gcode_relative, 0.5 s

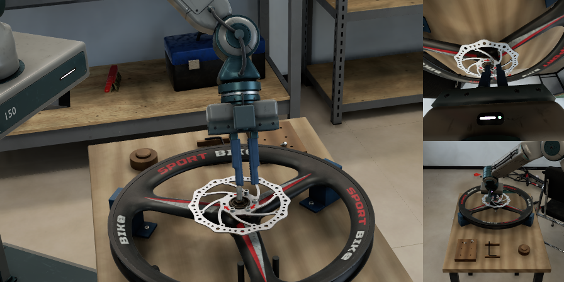R 721 -148 124, 26 -46 -85, 86 50 -1, 13. Camera 1099 -1018 745, -39 77 -50, 90 42 -5

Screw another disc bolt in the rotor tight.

G91 G1 X0.4 Y-2.6 Z-5.1 A24.2 B13.0 C3.8 S12.8
